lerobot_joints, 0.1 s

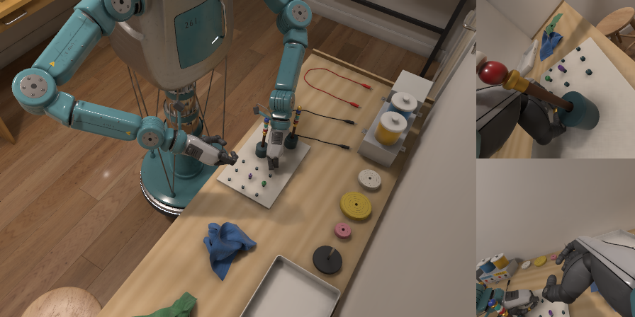R joints 30 76 -54 116 43 -6 95, 460 -230 243, 18 85 -50, 98 -21 0, 15, tips 17 25 106, 17 68 108, 6 43 74. L joints 62 7 -100 62 49 -29 17, 494 -40 10, 8 6 -99, -55 84 0, 1, tips 18 -34 106, 19 -57 108, 7 -44 67. Torso joints 401. Base. Camera 891 -759 1133, -36 47 -81, 75 66 5
{"right_j1.pos": 30.4, "right_j2.pos": 75.6, "right_j3.pos": -54.4, "right_j4.pos": 116.1, "right_j5.pos": 42.6, "right_j6.pos": -6.2, "right_j7.pos": 94.9, "right_grip.pos": 16, "right_thumb_x.pos": 16.8, "right_thumb_y.pos": 25.4, "right_thumb_z.pos": 106.5, "right_index_x.pos": 17.5, "right_index_y.pos": 68.3, "right_index_z.pos": 107.7, "right_middle_x.pos": 5.8, "right_middle_y.pos": 43.4, "right_middle_z.pos": 73.7, "left_j1.pos": 62.1, "left_j2.pos": 7.4, "left_j3.pos": -100.3, "left_j4.pos": 62.0, "left_j5.pos": 49.4, "left_j6.pos": -28.7, "left_j7.pos": 16.6, "left_grip.pos": 1, "left_thumb_x.pos": 17.6, "left_thumb_y.pos": -34.0, "left_thumb_z.pos": 106.0, "left_index_x.pos": 18.6, "left_index_y.pos": -57.3, "left_index_z.pos": 107.8, "left_middle_x.pos": 6.5, "left_middle_y.pos": -43.5, "left_middle_z.pos": 67.0, "t1.pos": 400.6, "forward.pos": 0.0, "left.pos": 0.0, "turn_left.pos": 0.0}

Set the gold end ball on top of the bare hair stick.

{"right_j1.pos": 26.6, "right_j2.pos": 73.7, "right_j3.pos": -50.9, "right_j4.pos": 116.2, "right_j5.pos": 39.7, "right_j6.pos": -7.5, "right_j7.pos": 95.9, "right_grip.pos": 15, "right_thumb_x.pos": 17.8, "right_thumb_y.pos": 26.4, "right_thumb_z.pos": 106.5, "right_index_x.pos": 17.4, "right_index_y.pos": 67.3, "right_index_z.pos": 107.7, "right_middle_x.pos": 5.8, "right_middle_y.pos": 43.7, "right_middle_z.pos": 73.3, "left_j1.pos": 63.1, "left_j2.pos": 8.3, "left_j3.pos": -99.8, "left_j4.pos": 64.2, "left_j5.pos": 49.2, "left_j6.pos": -30.2, "left_j7.pos": 17.2, "left_grip.pos": 0, "left_thumb_x.pos": 17.9, "left_thumb_y.pos": -38.9, "left_thumb_z.pos": 103.6, "left_index_x.pos": 19.6, "left_index_y.pos": -51.6, "left_index_z.pos": 105.1, "left_middle_x.pos": 6.5, "left_middle_y.pos": -43.5, "left_middle_z.pos": 64.8, "t1.pos": 400.6, "forward.pos": -0.3, "left.pos": 0.0, "turn_left.pos": 0.0}
